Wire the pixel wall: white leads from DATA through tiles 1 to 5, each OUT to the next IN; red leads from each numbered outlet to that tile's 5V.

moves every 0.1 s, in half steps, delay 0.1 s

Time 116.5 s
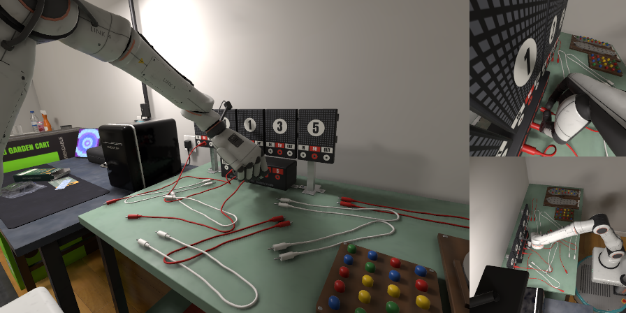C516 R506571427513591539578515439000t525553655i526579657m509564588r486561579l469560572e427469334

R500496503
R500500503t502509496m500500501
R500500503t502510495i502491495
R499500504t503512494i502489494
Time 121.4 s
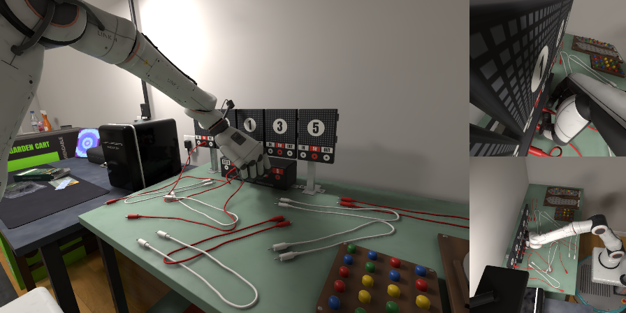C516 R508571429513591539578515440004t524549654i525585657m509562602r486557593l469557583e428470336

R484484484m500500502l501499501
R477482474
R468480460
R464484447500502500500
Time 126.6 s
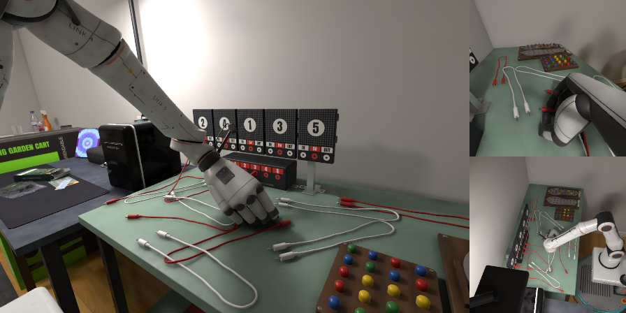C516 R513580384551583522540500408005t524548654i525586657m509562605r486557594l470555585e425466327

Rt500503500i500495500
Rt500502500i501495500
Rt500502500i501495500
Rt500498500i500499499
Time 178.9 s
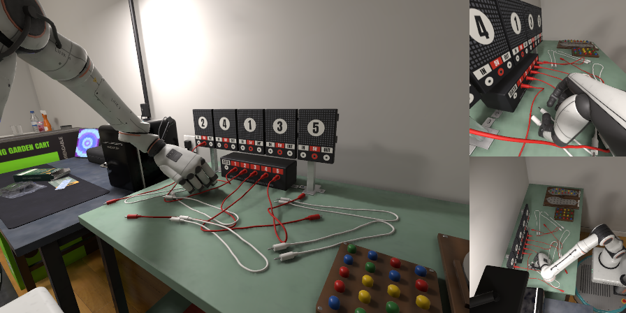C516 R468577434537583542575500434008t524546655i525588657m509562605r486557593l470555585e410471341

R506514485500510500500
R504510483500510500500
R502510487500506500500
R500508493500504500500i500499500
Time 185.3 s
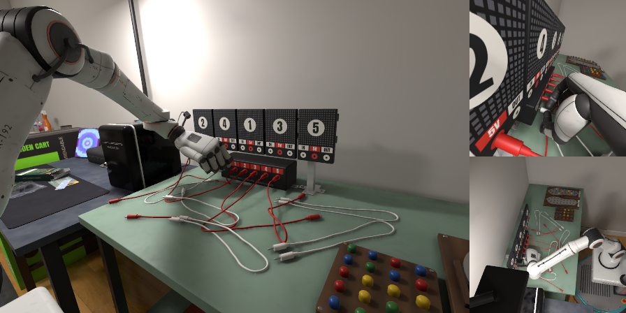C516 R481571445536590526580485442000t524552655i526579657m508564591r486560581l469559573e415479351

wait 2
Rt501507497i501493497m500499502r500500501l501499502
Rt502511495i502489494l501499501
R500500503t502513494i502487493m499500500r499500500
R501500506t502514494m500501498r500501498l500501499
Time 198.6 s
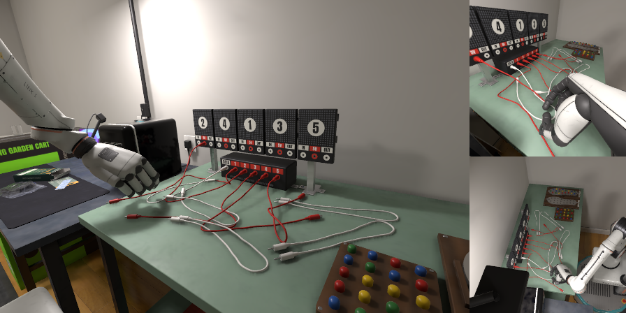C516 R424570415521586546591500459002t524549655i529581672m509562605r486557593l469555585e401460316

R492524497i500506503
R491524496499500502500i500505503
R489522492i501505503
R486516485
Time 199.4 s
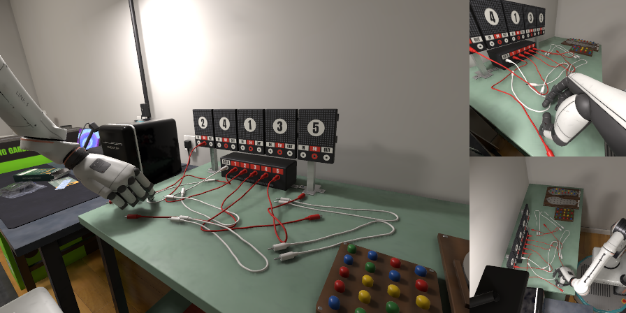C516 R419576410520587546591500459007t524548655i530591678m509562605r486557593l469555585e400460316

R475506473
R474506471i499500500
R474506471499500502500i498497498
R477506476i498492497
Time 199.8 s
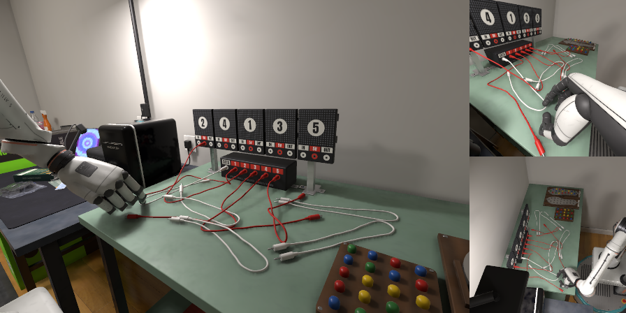C516 R414576404521586546591500459009t524549655i531596680m509562605r486557593l469555585e399460312

R482506480i497487496
R486506485i497487497
hold
hold
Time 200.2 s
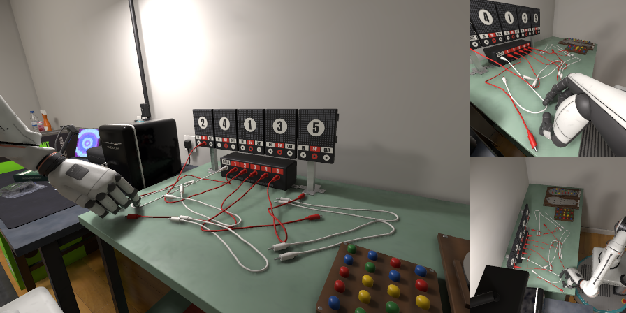C516 R411576401520586547592500460009t524549655i530596679m509562605r486557593l469555585e400459310

hold
Ri498490497
R495506494
R491506489i498490497
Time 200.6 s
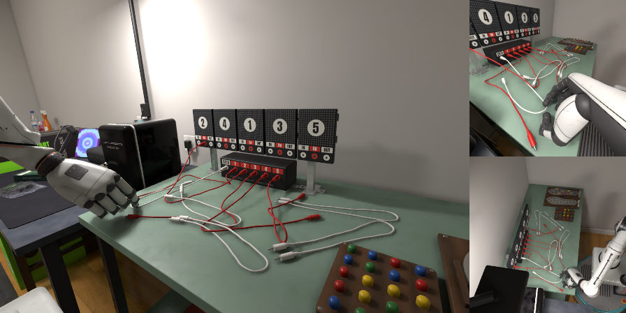C516 R411576401520586546592500460008t524548655i530594678m509562605r486557593l469555585e400459310

R487506481
R481506472i498490497
R477506464
R475506460
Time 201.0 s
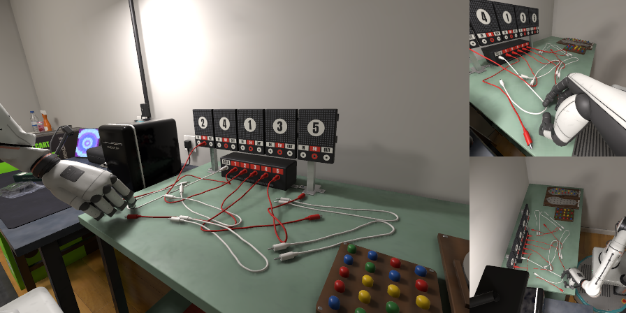C516 R410576398520586546592500460008t524548655i530593678m509562605r486557593l469555585e400459309

R476504461
R479502468
R483498483i498492497
R491490509
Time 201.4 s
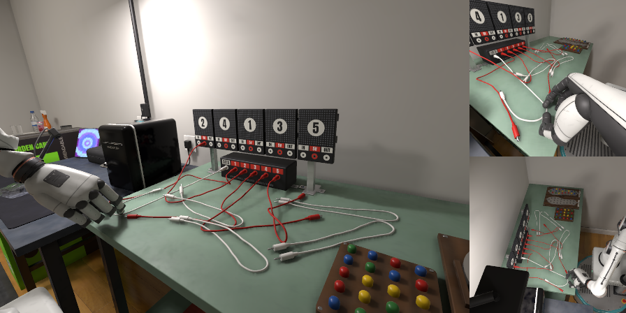C516 R405576390520586546592500460005t524548655i528587676m509562605r486557593l469555585e401458305

R499482532
R507476545
R512472545
R510474537
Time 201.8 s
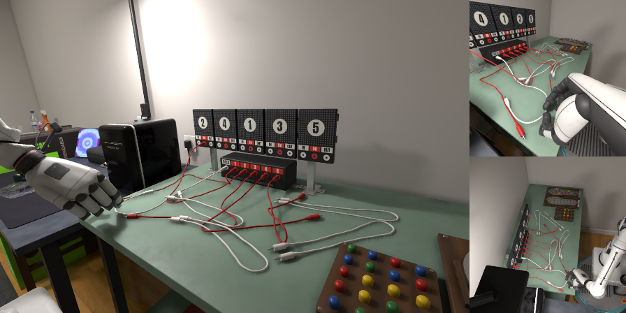C516 R405572395520587545591500459003t524548655i527583674m509562605r486557593l469555585e401458306

R509482526
hold
R499500504
hold
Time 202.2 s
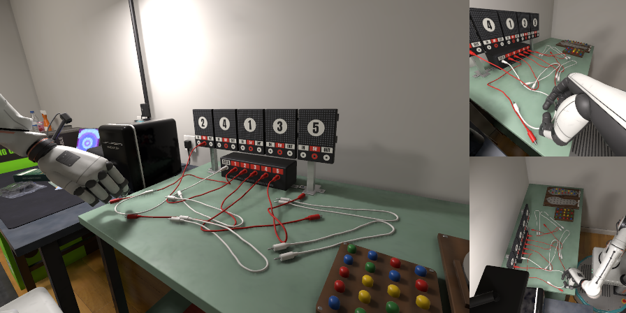C516 R407568401520587545591500459003t524548655i527583674m509562605r486557593l469555585e401458307

hold
R503500507503492500500t500499500i494524498
R508498513504482501500i495521486
R515494520506468502500i497513482
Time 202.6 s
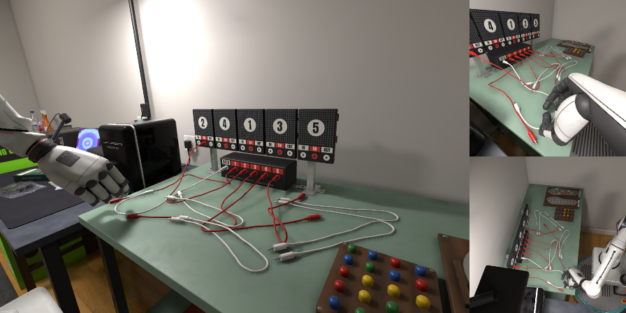C516 R407567401519586547592501461005t524548655i526587674m509562605r486557593l469555585e401458306

R517490527506456502500i500498486
R519488528507450500500i501491495
R518490530510446500500i501490499
R516492529510444497500t500497500i500496500
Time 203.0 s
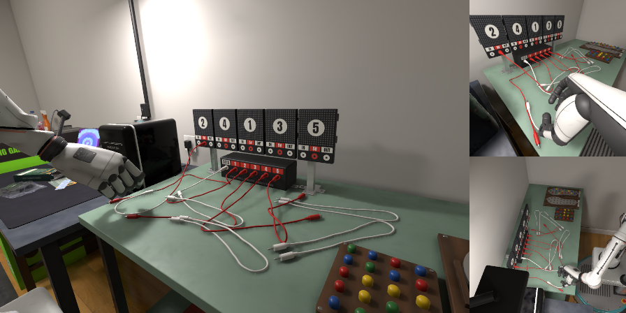C516 R410565407502584553599503490011t524547655i524597656m509562605r486557593l469555585e408457294

R513494529508444496500t501505498i501496498m500500498r500500499l501500498
R512496528506446495500t500498500i500498500m499500500r500500501l501500500
R510498527506448492500t500501500i500496500
R507500525506446492500t500498501i500497501m500500501l500500501
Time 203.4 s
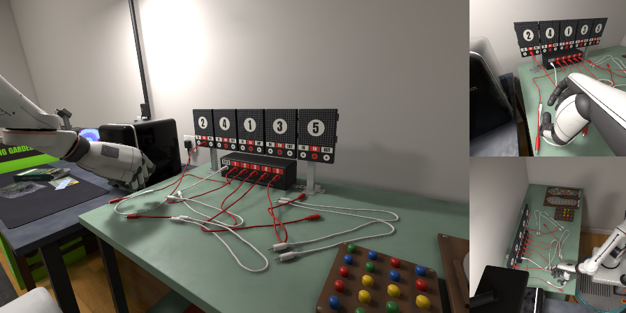C516 R412564413483582555596502527007t524548654i525591655m509562605r486557593l470555584e411458281

R505502523503448492500t501502499i501497499r499500500
R503504520501450491500t501512495i502488495m500500497r500500496l500501497
R501508516499450492500t500501499i500498499m500500501r500500499l501500500
R499512512497450493500t501506498i501493498m500500498r500500498l500500498
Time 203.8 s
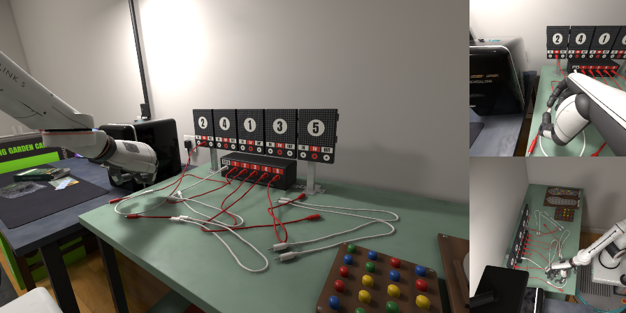C516 R413564418465583544575496567002t525550653i526586655m509562604r486557593l470556584e408458280

R497510515499448494500t499493503i499504503m500500502r500500502l500500502
R495510514498446496500l500500501
R495516511495444497500
R494518508495444497500
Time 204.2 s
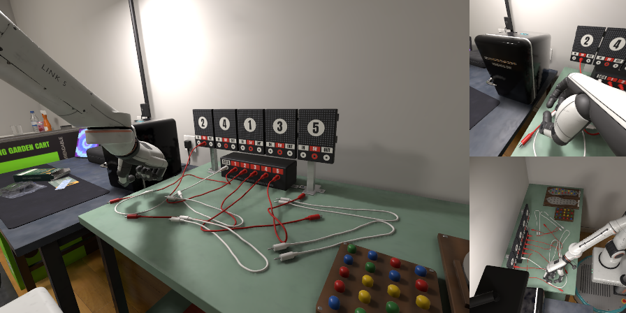C516 R412566419456585529548495588000t525551653i526583655m509561604r486557593l470556584e408457291

R491518509496446499500
R488520506496446499500
R488522503497446500500
R487522501497446500500
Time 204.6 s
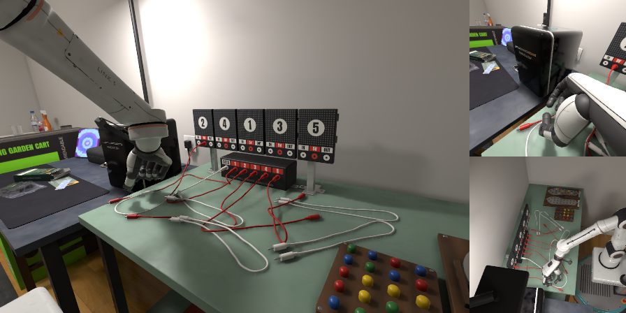C516 R410570419450587502502498600005t524548654i525586656m509562605r486557594l470555584e413458307

R488522499497450500500
R490520497497460500500
R491514499499474502500
R494508501499486502500
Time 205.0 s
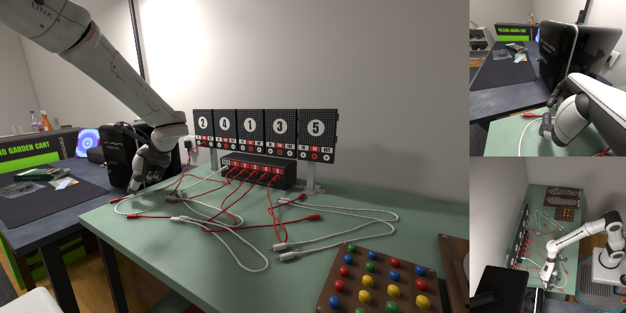C516 R408574418453587483466500594005t524547654i525586656m509562605r486557594l470555584e419462322

R497504500
hold
hold
Ri502495501
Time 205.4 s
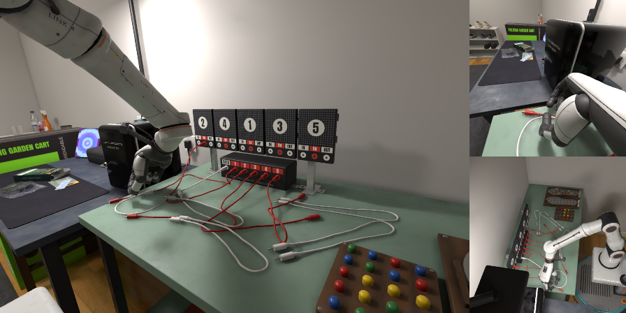C516 R407575417454586479460500592005t524548654i525586656m509562605r486557594l470555584e421464325

Ri503492502
Ri503492501
Ri502491501
Ri501491501
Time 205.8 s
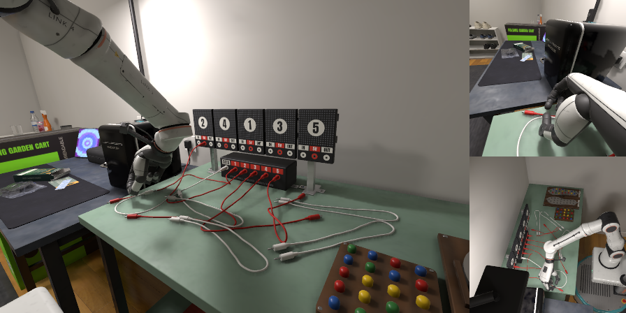C516 R407575417454586479460500592001t524547654i528578658m509562605r486557594l470555584e421464325

hold
Ri500498503
Ri500502504
Ri500503504
Ri500504504
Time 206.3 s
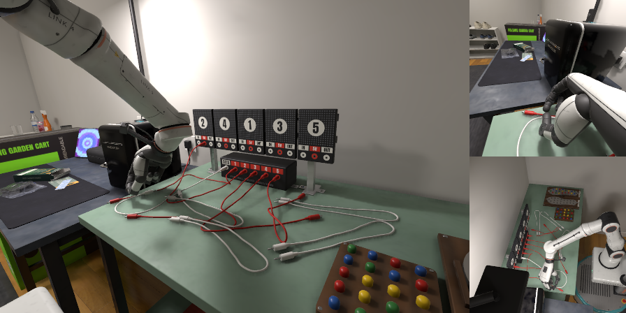C516 R407575417454586479460500592000t524547654i529572663m509562605r486557594l470555584e421464325

Ri500504504
Ri500504504
R498500499i500504504
R499498494i500504504
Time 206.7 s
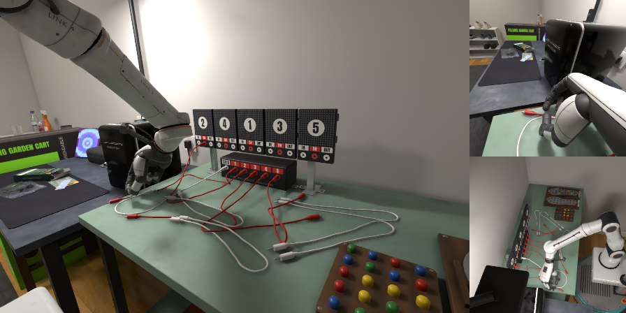C516 R407575417454586479460500592000t524547654i529576667m509562605r486557594l470555584e421464325

R500494490i500504504
R503488485i500504503
R506486482i500505503
R503492485i500505503
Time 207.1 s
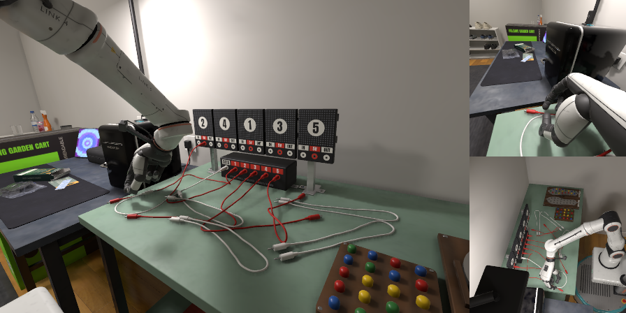C516 R408572415454586480460500592004t524547654i529582672m509562605r486557594l470555584e420463322

R501504491500500500500i500504503
R500514497i501504503
R498518499i501504503
R496518502i500504502
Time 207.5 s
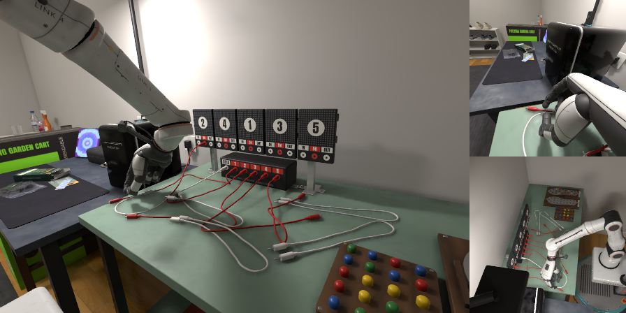C516 R409573413454586480460500592007t524547654i530589677m509562605r486557594l470555584e420462321

R495514507i500502501
R493510510
R491506513
R484504518
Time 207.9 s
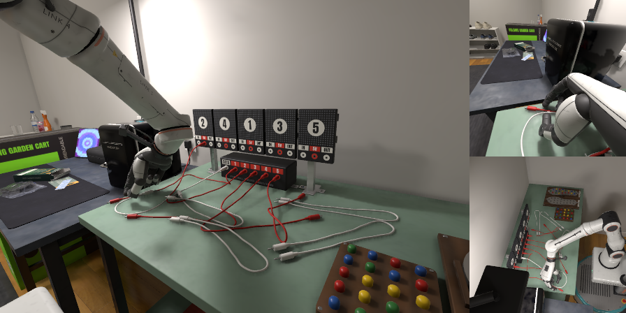C516 R408576415453586480460500592008t524547654i530591678m509562605r486557594l470555584e421463323

R482500522
R483494520
R487486518
R492478511
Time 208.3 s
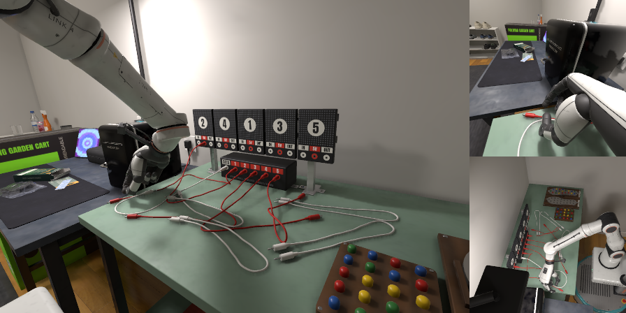C516 R405575419454586479460500592008t524547654i530591678m509562605r486557594l470555584e420464325

R495478504
R497486500
hold
hold
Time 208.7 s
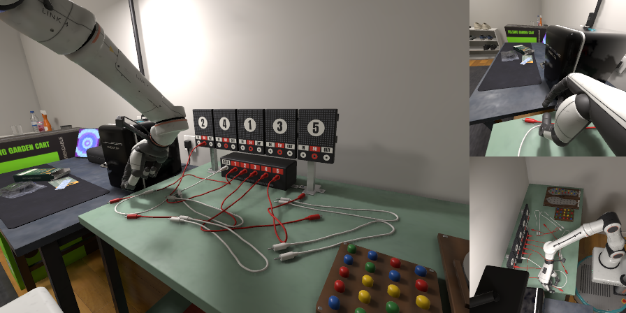C516 R404571420454586480460500592008t524547654i530591678m509562605r486557594l470555584e419463324

hold
R501506496i491516489
R503510490500502500500i493511479
R506514482501506498500i495507480
R507518476501506498500i500495489
R508516479500504500500i501490497
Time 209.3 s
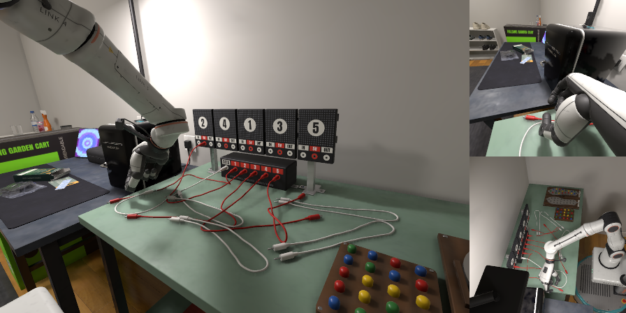C516 R405572418453586480461500592013t524547654i523601662m509562605r486557594l470555584e419463322

R505514486500502500500i501488500
R500508493t500497500i500499500
Rt501505498i501496498m500500498r500500498l500500499
Rt500497500i500497500m500501500r499500500l501500500
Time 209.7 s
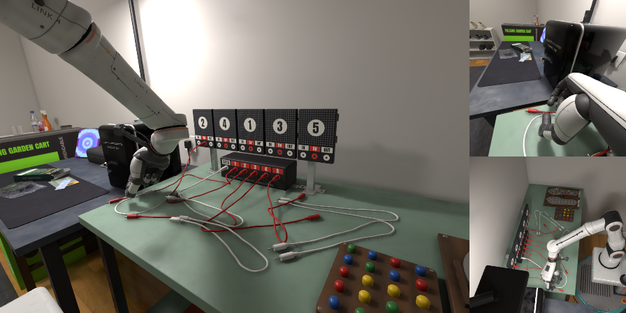C516 R407575414453586482464499593008t524547654i524591657m509561605r486557594l470555584e419462320

Rt500501501m500500501r500500501
Rt500499501i500496501r500500501l500500501
Rt501507498i501493497m500500499r500500499l500500499
Rt500499500i500499500m500501500r500500499l500500499
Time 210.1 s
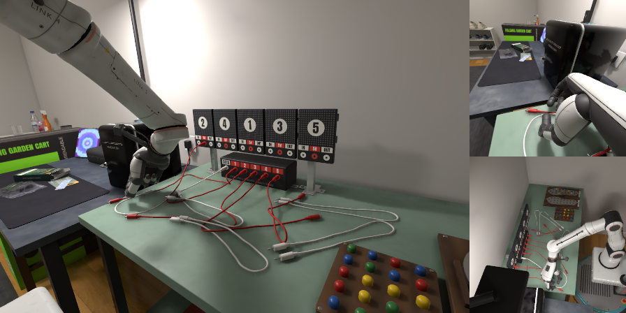C516 R407575414453587482464499593007t524547655i525588657m509561605r486557594l470555584e419462320

Rt500502499i500496499
Rt500497501i500501501r500500501l500500501
Rt500499501
hold
Rl501500500
R494502501
R485504497498502499500
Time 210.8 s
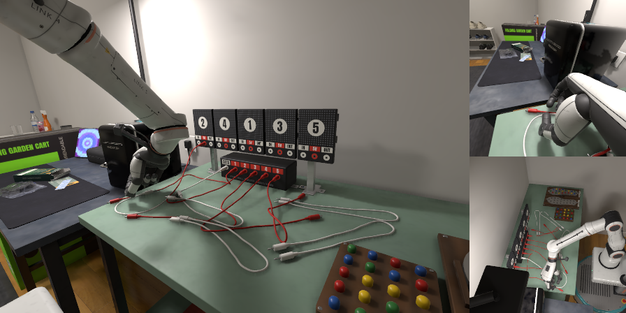C516 R407575414453587482464499593005t525547655i526585656m509562605r486557594l469555585e419462320

R475506494
R463508490
R459512488
R469516492
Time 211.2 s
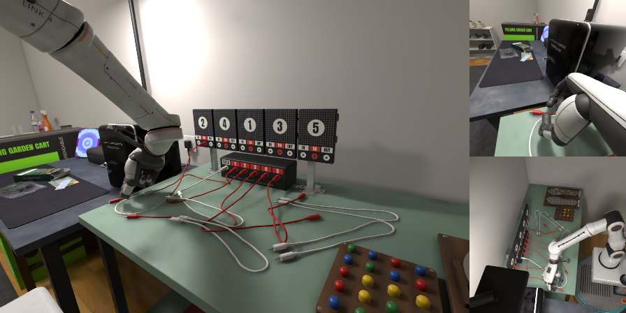C516 R402575413453587482465500594005t525547655i526585656m509562605r486557594l470555584e417461319

R481518496500502500500
R487520498
R490522500500502500500
R492518504500502500500
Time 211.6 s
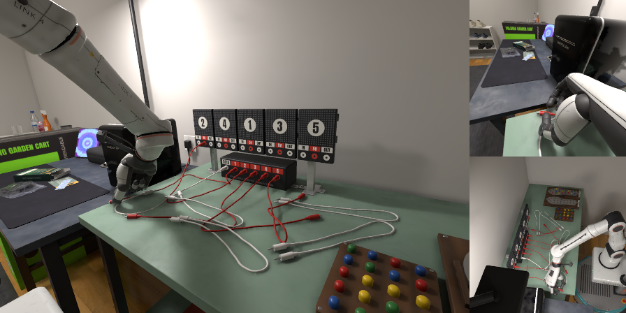C516 R397579412453587482465501594005t525547655i526585656m509562605r486557594l470555584e416461319

R494512505500504500500
hold
hold
hold
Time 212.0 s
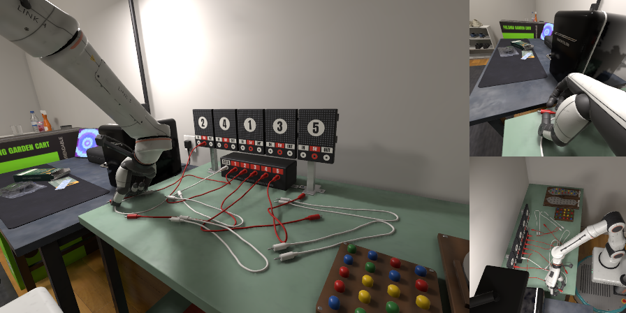C516 R396581413453587483467501594006t525547654i526585656m509562605r486557594l470555584e416461320

Rt499502500i500498500
Rt499505500i500496500
hold
Ri500496500
Rt499503500i501496500
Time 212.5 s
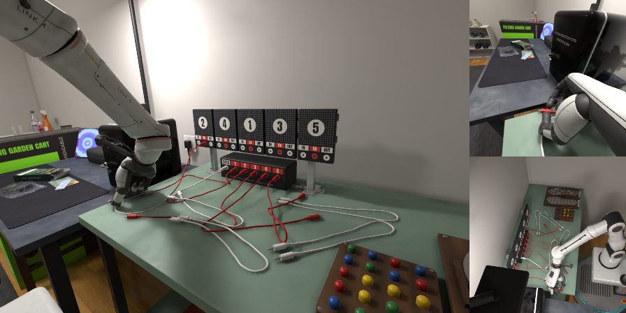C516 R396581413453587483467501594001t526550654i526582656m509562605r486557594l470555584e416461320

Ri501496500
Rt499499500i499500500
Rt499502499i500497499m500500499r500500499l500500499
Rt500506497i501494497m500499495r500500496l500500496
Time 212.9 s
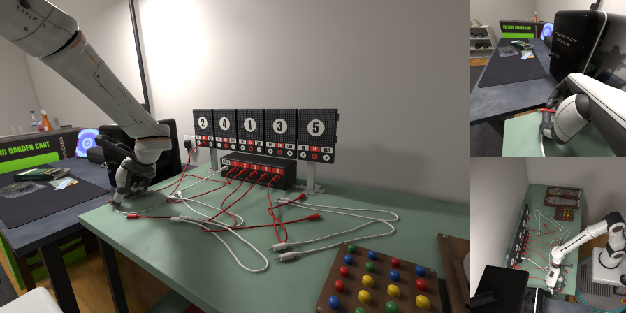C516 R396581413453587483467501595000t526551654i526580657m509562605r486557594l470555584e416461320

Rt500508497i502492496l501501496
Rt500508497m500500495r500500496l501501496
Rm500500495r500500496l501501496
Rr500500496
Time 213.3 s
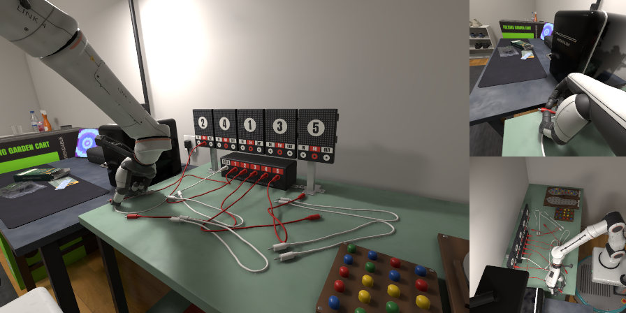C516 R396581413453587483467501594000t526551654i527578655m509561601r486557590l470556581e416461320

R497506500m500500496r500501496l500501497
Rm500500496r500501496l500501497
hold
Rm500500496r499501496l500501497
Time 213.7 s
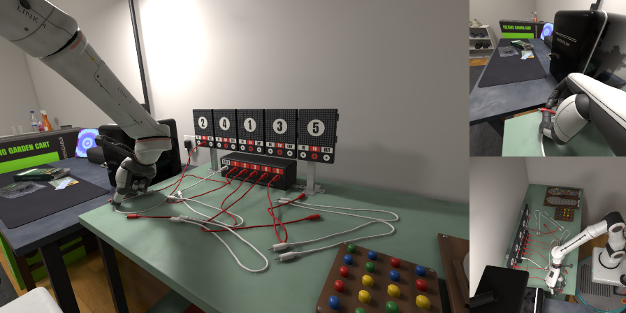C516 R396581413453587483467501594000t526552654i527578655m509562594r486557584l470558576e416461320

hold
Rm500501497r499502498l500501498
R497502500
R497498500m500502498r500502499l500501499
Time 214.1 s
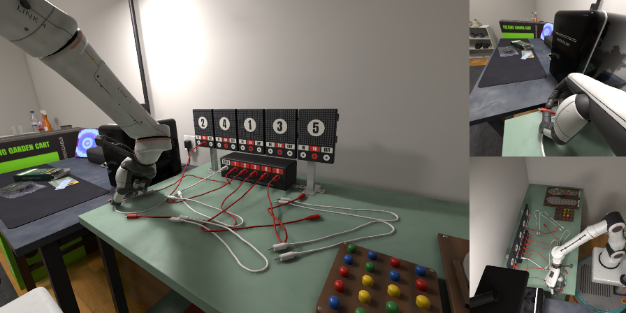C516 R396581413453587483467501594000t526552654i527578655m509562590r486558581l469559573e416461320

R497488500
R497474500t500506498i500496499r500502498
R500458500501502498500t500503499i500498500r500501499
R506450499503508500500m500500502r500501500l501499501
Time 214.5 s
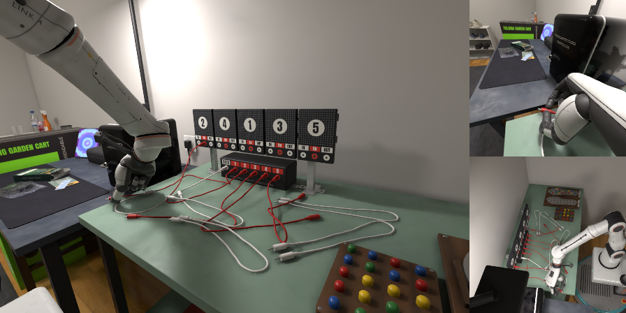C516 R396579413453587483467501594000t525552654i527578656m509564589r486560580l469560572e416461318

R522450501506520499500t500503498i500497498r500500501
R538454505507534497500t500503499
R553462508510544497500t500504498
R563468508512552497500t500505498i501496498m500500499r499500499l500500499
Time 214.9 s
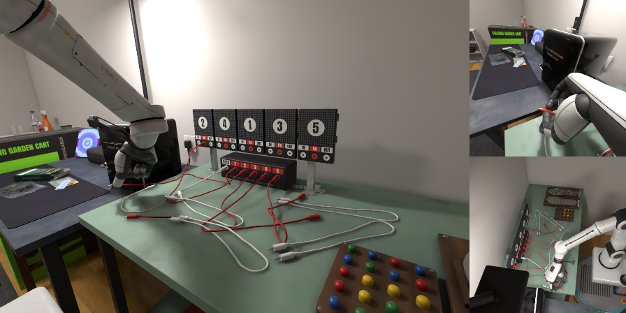C516 R400568413452587491478498597000t525552654i526578656m509564590r486561580l469559573e412458306

R569474507513554495500t500506498i501495498
R568474505512554494500t500506497i501494497
R570474506512554494500t500507497i501493496r500501499
R573474505511556495500t501507497
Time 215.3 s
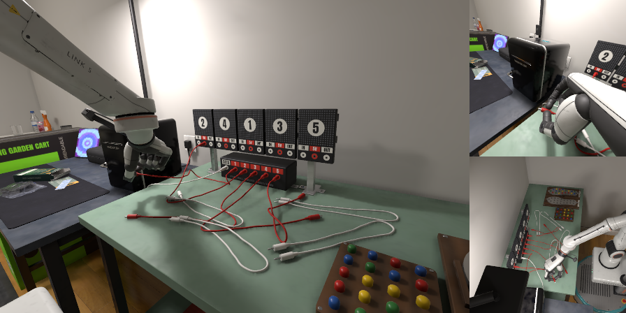C516 R416560417457588520520488597000t525553654i526579657m509564589r485560580l468559572e407457290

R573476505510556497500t501508497i502492496
R574478504510556497500l501501500
R576478503507556497500
R575480502506556499500
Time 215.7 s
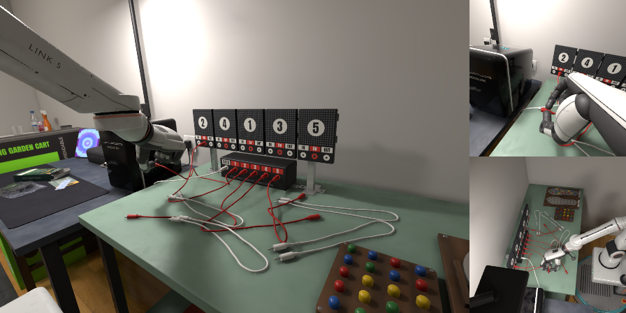C516 R433554419471586542557480580000t525553655i527579657m509564589r486561579l468559572e403458280

R572480502504556501500
R572484500502556501500
R572486500499556502500
R568490497499556504500
